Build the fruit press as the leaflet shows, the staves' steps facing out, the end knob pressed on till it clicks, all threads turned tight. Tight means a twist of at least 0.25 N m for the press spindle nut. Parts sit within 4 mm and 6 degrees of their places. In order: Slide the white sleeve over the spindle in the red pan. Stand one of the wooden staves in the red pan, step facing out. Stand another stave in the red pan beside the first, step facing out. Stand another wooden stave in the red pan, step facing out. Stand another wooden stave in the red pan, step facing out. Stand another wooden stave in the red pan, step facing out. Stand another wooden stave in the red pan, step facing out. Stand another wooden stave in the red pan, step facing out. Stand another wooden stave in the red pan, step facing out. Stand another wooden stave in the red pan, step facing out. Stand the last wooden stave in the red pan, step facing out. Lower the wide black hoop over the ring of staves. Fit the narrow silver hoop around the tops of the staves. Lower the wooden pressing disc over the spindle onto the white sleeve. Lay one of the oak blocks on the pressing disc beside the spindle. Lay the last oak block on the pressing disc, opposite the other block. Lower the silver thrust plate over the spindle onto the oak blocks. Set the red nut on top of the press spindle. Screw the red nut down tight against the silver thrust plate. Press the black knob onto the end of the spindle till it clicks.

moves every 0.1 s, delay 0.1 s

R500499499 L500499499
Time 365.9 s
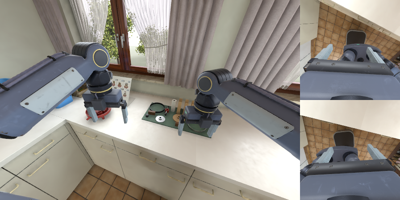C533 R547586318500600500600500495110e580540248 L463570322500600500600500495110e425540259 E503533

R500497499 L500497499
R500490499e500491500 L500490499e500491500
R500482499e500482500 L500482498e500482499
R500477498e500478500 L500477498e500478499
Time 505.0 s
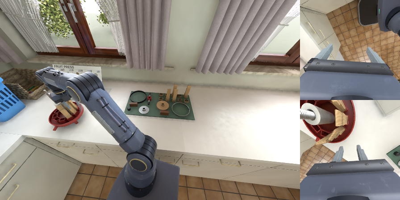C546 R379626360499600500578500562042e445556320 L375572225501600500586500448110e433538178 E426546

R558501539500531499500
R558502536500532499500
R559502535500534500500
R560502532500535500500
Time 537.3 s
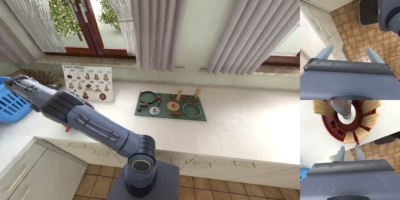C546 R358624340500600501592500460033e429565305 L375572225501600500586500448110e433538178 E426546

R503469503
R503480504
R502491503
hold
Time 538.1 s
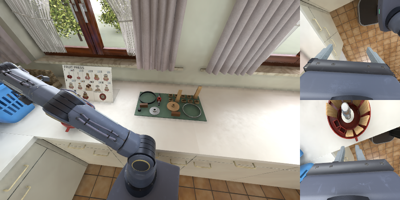C546 R358611340500600501592500460033e429566307 L375572225501600500586500448110e433538178 E426546

B474496500
B461493500
B450491500
B443490500
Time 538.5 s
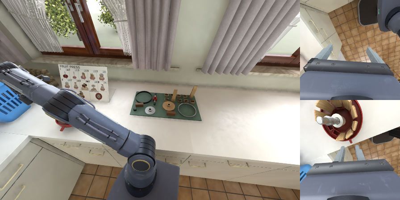C546 R359611340500600501592500460033e427565307 L376571225501600500586500448110e432538178 E426546

B439490500
B441490500
B443490500
B450491500
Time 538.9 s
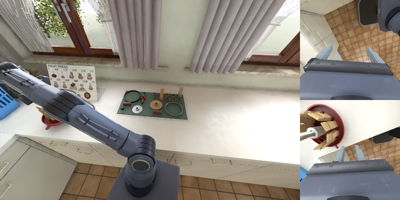C546 R358611340500600501592500460033e425566308 L375571225500600500586500448110e429538179 E426546

B458492500
B471495500
B484497500
hold
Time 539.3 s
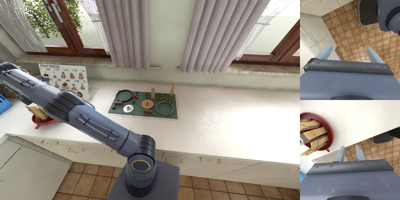C546 R358611340500600501592500460033e426567308 L374571225500600500586500448110e430538179 E426546

hold
hold
hold
R503498499 L504499499
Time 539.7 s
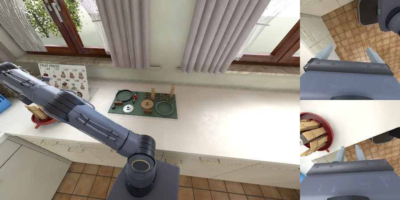C546 R358611340500600501592500460033e429567307 L375572225501600500586500448110e433538178 E426546

E509500
L500500500 E529500
E549500
E554500
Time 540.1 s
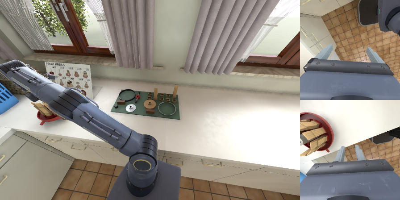C546 R365611349500600501589500454033e433566312 L375572233501600500582500443110e430538183 E430546

E538500
hold
hold
hold
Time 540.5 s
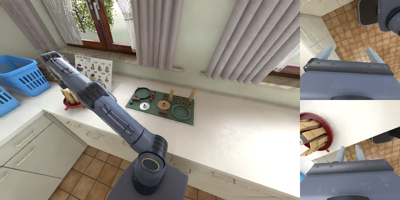C546 R386611369500600501581500441033e447566321 L377572253501600500572500431110e423538195 E439546

hold
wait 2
R510500501500500500509
R521500504
R539500509500502500500
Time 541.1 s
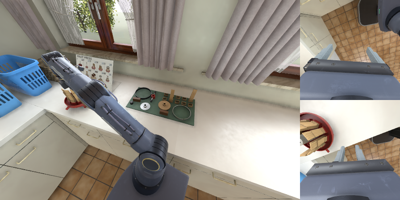C546 R388612369501600500580500440033e449565321 L377572253501600500572500431110e423538195 E439546

R553502514500503500500
R563504519500506500500
R565505522500509500500
R567505525500512500500
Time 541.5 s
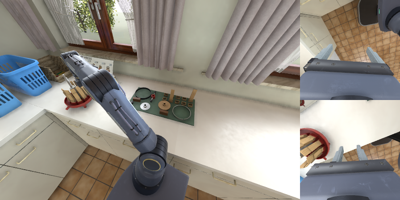C546 R408613375500600500577500437042e462551319 L377572253501600500572500430110e423538195 E439546

R567505527500514500500
R564505526500516500500
R565505527500519499500
R565505525500520499500
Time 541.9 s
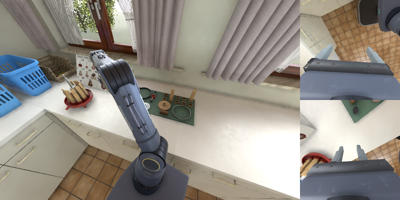C546 R436616387500600500563500422042e477544321 L376572253501600500572500430110e422538195 E439546

R567504524500522500500
R566503522500523500500
R568503520500525500500
R566503517501525500500
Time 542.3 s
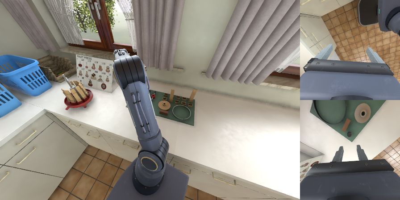C546 R460618396500600500539500408042e486543324 L376572253501600500572500430110e422538195 E439546

R568502516501526500500
R569502514500528500500
R569501511500528499500
R569501509500529499500
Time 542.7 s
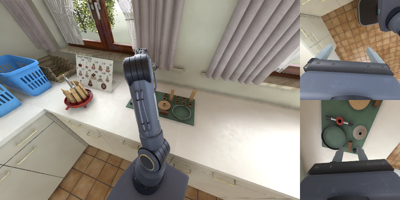C546 R492619405500600500497500400042e492544328 L376572253501600500572500430110e422538195 E439546

R567501508500530500500
R568501506500531500500
R569500504501532500500
R568499502501532500500
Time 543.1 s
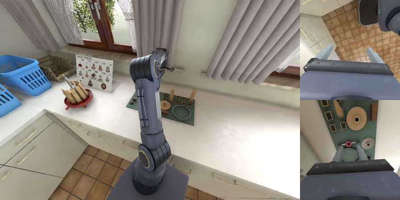C546 R518620408500600499458499409042e497548336 L376572253501600500572500430110e422538195 E439546

R570499501500534499500
R568500499500535499500
R566500497501536500500
R567499496501538500500
